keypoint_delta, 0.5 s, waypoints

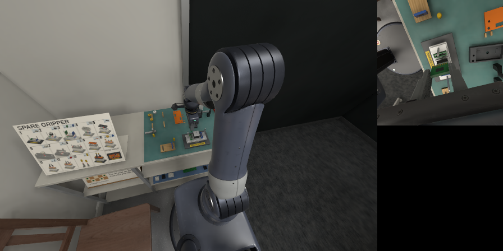R 19 559 440, 0 100 0, -22 0 98, 35. Base. Head -13 52. Camera 733, 1 79 62, 100 -1 0

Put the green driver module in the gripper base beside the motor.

R502568501493500535509500467 B500500500
